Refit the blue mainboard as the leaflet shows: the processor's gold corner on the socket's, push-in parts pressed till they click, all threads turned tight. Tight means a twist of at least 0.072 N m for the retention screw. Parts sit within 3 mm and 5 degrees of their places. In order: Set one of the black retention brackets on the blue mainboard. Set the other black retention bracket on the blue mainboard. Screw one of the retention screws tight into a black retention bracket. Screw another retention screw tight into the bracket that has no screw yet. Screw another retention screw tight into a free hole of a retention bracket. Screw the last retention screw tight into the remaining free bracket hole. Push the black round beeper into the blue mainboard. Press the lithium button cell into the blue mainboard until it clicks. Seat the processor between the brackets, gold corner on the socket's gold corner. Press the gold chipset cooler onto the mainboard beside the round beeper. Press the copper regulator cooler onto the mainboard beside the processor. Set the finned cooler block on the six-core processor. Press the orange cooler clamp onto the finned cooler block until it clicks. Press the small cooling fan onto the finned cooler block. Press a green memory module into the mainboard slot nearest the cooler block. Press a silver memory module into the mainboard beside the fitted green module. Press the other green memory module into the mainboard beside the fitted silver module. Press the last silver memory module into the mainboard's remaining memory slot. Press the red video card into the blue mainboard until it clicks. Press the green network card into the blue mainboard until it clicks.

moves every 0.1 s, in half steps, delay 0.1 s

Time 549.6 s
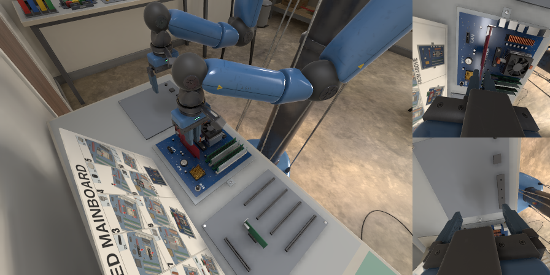C552 R472612400500600500579500562094e540575436 L500615333500600500579500562013e580569347

L559500415499500498500
L559500415
L559500415
L558500413
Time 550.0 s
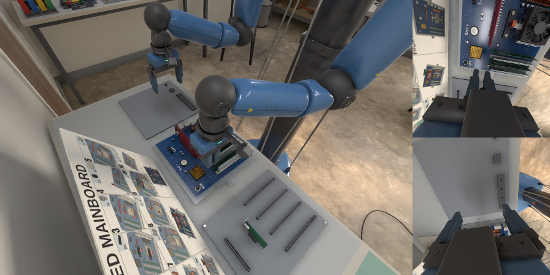C552 R472612400500600500579500562094e540575436 L513615314500600501579500562013e587571343

L558500413
L558498413
L559500415
L559500415
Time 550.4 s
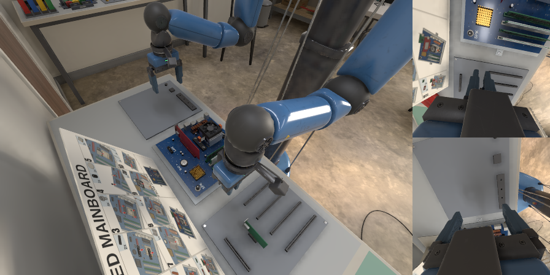C552 R472612400500600500579500562094e540575436 L526614295500600501579500562013e591571339

L555502421
L547508429497498499500
L532522449
L518536472
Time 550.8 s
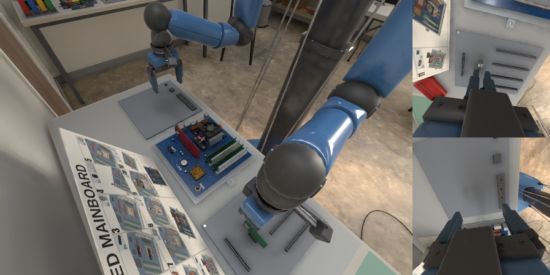C552 R472612400500600500579500562094e540575436 L537616278500600500578500562013e593571334

L509536490
L502526499500500500500
L500514500
hold
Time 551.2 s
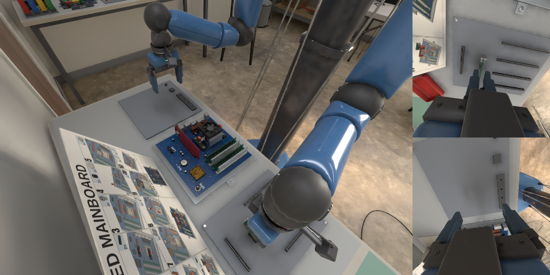C552 R472612400500600500579500562094e540575436 L539623276500600500578500562013e594571334

hold
hold
hold
L500510500
L500520500500502500500
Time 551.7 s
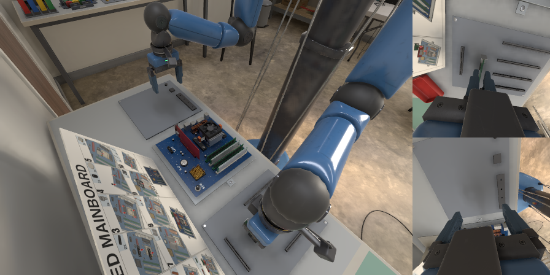C552 R472612400500600500579500562094e540575436 L539623276500600500578500562013e594571334

L500524500
L501524502
L500520500
L500514500
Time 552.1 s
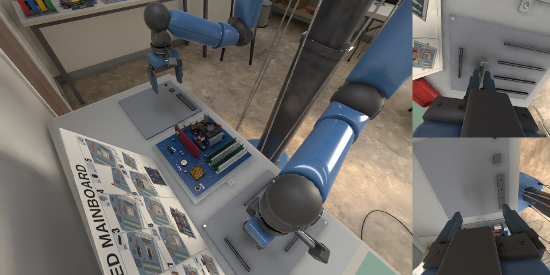C552 R472612400500600500579500562094e540575436 L539629276500600500579499562013e594571334

hold
hold
L501500502500500500486
hold
hold
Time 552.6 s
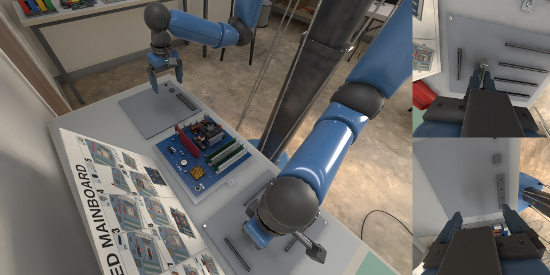C552 R472612400500600500579500562094e540575436 L539630276500600500579500562013e594571334

hold
hold
hold
hold
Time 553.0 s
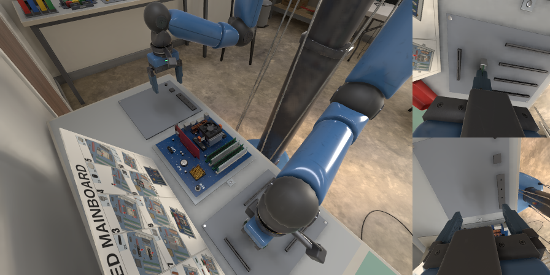C552 R472612400500600500579500562094e540575436 L539630276500600500579500562000e594571334

hold
L500478500
L499458503
L488444512
L475442527
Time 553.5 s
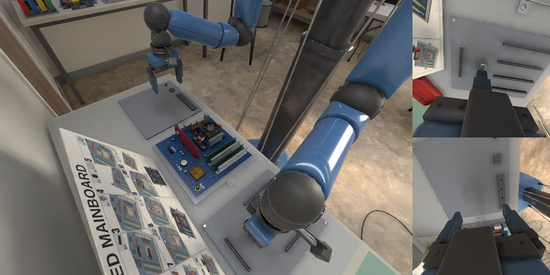C552 R472612400500600500579500562094e540575436 L538623277500600500579500562000e594571334

L457458547
L441482563501500502500
L431494572
L428498575503500501500
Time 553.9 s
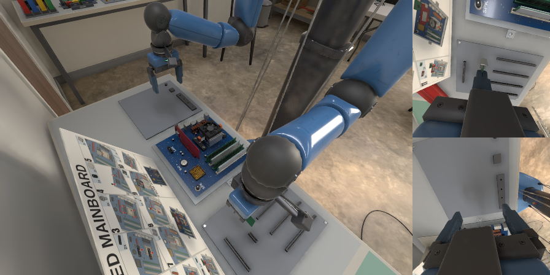C552 R472612400500600500579500562094e540575436 L526617290500600500579500562000e590571337

L429500577
L429500577503500501500
L429500577503500503500
L429500577
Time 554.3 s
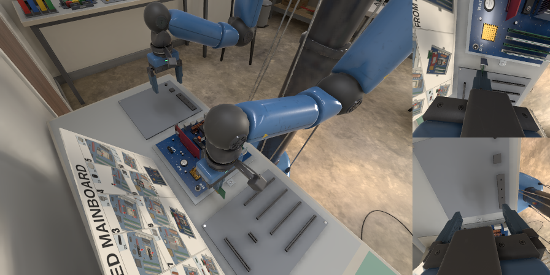C552 R472612400500600500579500562094e540575436 L510617307499600502579500562000e583569340

L428498575
L429498577501500502500
L429500577
L428500575503500503500
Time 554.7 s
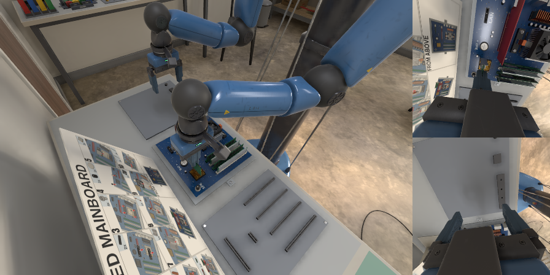C552 R472612400500600500579500562094e540575436 L496617322498600502579500562000e575566343

L430498575
L434498573
L443504560501500502500
L457510545
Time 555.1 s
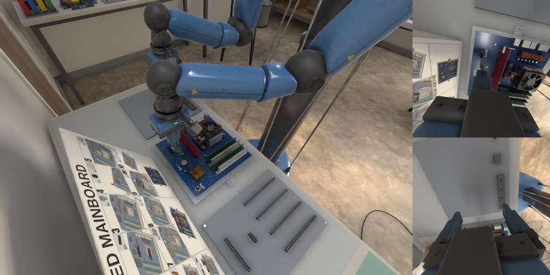C552 R472612400500600500579500562094e540575436 L480617340498600503579500562000e561559348

L478518525
L492522508
L500520500
L500514500
